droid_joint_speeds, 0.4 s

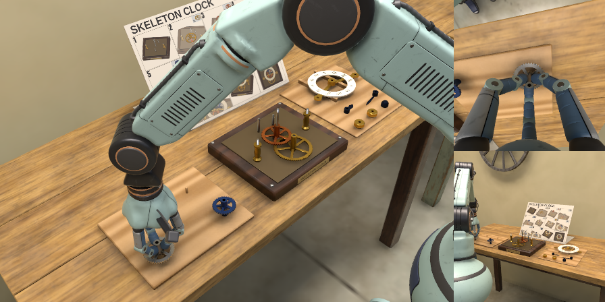R joints -26 41 88 -6 43 -5, 484 248 51, 0 0 -100, 82 57 1, 8, tips 0 -13 146, 10 6 147, -11 5 147. Torso joints 249. Base. Camera 60 620 758, 42 -62 -66, -84 -54 -3

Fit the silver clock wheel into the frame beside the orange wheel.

[0.00, -0.14, 0.01, 0.01, 0.12, -0.02, 1.00, 0.000, 0.000, 0.000, 0.000, 0.000, 0.000, 0.000, 0.000, 0.000, 0.000, 0.000, 0.000, 0.000]
